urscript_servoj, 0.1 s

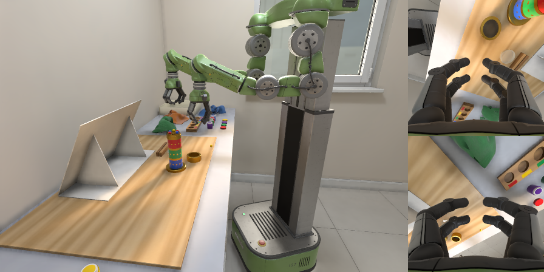R joints 10 3 78 35 69 -158 -149, 544 -279 1000, 0 0 -100, -88 -47 0, 22, tips 18 -19 130, 18 19 130, -18 19 130, -18 -19 131. L joints -28 -16 89 40 118 148 -30, 462 5 971, 3 1 -100, 100 4 3, 22, tips 18 19 147, 18 -19 147, -18 -19 146, -18 19 146. Torso joints 720. Base. Camera 674 992 1260, -22 -91 -34, -97 24 -2
servoj([0.1735, 0.0517, 1.3678, 0.6132, 1.2084, -2.7631, -2.5936]) # right
rq_move(210) # right
set_thumb([0.018, -0.019, 0.130]) # right
set_index([0.018, 0.019, 0.130]) # right
set_middle([-0.018, 0.019, 0.130]) # right
set_ring([-0.018, -0.019, 0.131]) # right
servoj([-0.4832, -0.2744, 1.5606, 0.7039, 2.0675, 2.5752, -0.5306]) # left
rq_move(210) # left
set_thumb([0.018, 0.019, 0.147]) # left
set_index([0.018, -0.019, 0.147]) # left
set_middle([-0.018, -0.019, 0.146]) # left
set_ring([-0.018, 0.019, 0.146]) # left
set_torso([0.720])
set_base([0.000, 0.000, 0.0000])

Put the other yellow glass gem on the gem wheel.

servoj([0.1735, 0.0519, 1.3663, 0.6150, 1.2075, -2.7621, -2.5945]) # right
set_thumb([0.018, -0.019, 0.131]) # right
set_middle([-0.018, 0.019, 0.131]) # right
servoj([-0.5959, -0.3501, 1.4930, 0.8064, 2.1309, 2.5216, -0.4889]) # left
set_thumb([0.019, 0.019, 0.147]) # left
set_base([0.000, 0.000, -0.0001])
